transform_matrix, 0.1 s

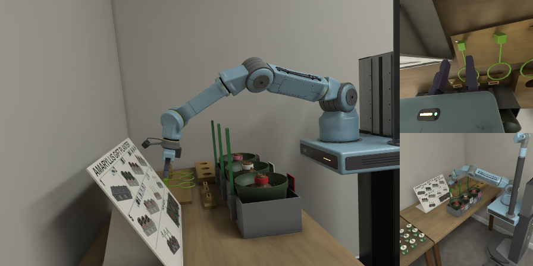R 774 90 119, 26 1 -96, 2 -100 -1, 32. Base. Camera 684 1058 369, -5 -99 -12, -99 6 -9
matrix: 0.964 0.020 0.264 0.774 0.018 -1.000 0.012 0.090 0.264 -0.007 -0.965 0.119; gripper: 0.032
base: 0.000 0.000 0.000

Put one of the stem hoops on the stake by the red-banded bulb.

matrix: 0.958 0.020 0.287 0.774 0.018 -1.000 0.010 0.089 0.287 -0.004 -0.958 0.115
